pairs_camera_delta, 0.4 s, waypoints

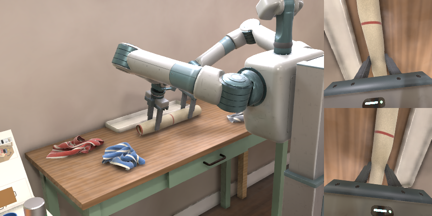R 128 28 2028, -12 84 52, -62 -47 62, 50. L -43 82 1900, -12 84 52, 62 48 -62, 50. Base. Camera 1622, -4 -94 -34

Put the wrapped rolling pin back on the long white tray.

R: position x=-9 y=-42 z=-6 rotation rx=+0.0 ry=+0.0 rz=+0.1 grip=-4 | L: position x=-10 y=-43 z=-7 rotation rx=+0.1 ry=-0.1 rz=+0.0 grip=-3 | base forward=+0 left=+0 turn_left=+0.0
